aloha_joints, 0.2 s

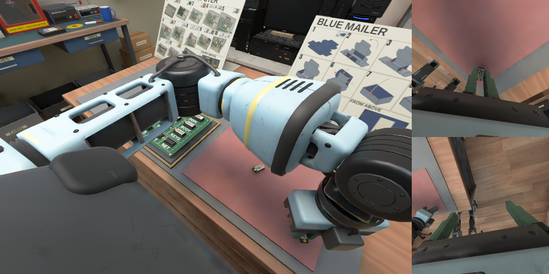R joints 152 57 -87 102 -64 115 -128, 436 -317 283, 0 0 -100, 0 -100 0, 110. L joints 118 10 -85 110 89 -95 137, 382 -28 49, 1 0 -100, 60 -80 0, 15. Torso joints 368. Base. Head 39 46. Camera 190 51 410, 53 44 -73, 63 -77 0
[2.057, 0.166, -1.483, 1.912, 1.560, -1.665, 2.388, 0.14, 2.657, 0.993, -1.518, 1.787, -1.126, 2.003, -2.240, 1.00, 0.368, 0.000, 0.000, 0.000, 0.686, 0.811]

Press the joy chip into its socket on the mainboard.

[2.081, 0.217, -1.446, 1.955, 1.602, -1.693, 2.424, 0.07, 2.657, 0.992, -1.518, 1.787, -1.125, 2.003, -2.238, 1.00, 0.368, 0.000, 0.000, 0.000, 0.684, 0.811]
